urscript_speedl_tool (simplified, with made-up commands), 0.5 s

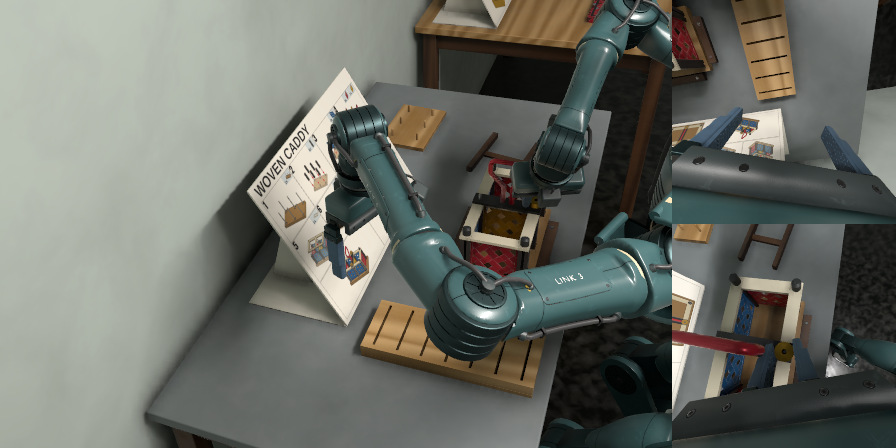R 294 827 1042, 1 86 52, 100 -1 -1, 25. L -9 740 837, 0 100 0, -70 0 -72, 110. Base. Camera 954, -5 63 77, 100 8 0

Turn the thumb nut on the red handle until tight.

right: speedl(in_tool([0.001, 0.000, 0.002, 0.66, 0.02, -1.06]), a=5)
right: rq_move(179)
left: speedl(in_tool([0.000, 0.000, 0.000, 0.00, 0.00, 0.00]), a=5)
left: rq_move(0)
set_base([0.000, 0.000, 0.000])
